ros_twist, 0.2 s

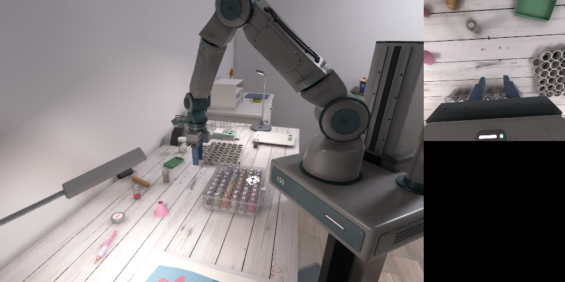R 322 -372 848, 0 1 -100, -63 -78 0, 40. Base. Camera 612 454 1276, -36 -85 -37, -92 39 0

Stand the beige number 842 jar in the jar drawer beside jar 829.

twist: {linear: {x: 0.208, y: -0.076, z: -0.001}, angular: {x: 0.00, y: 0.00, z: 0.00}}
gripper: {position: 0.040}
cmd_vel: {linear: {x: 0.000, y: 0.000}, angular: {z: 0.00}}
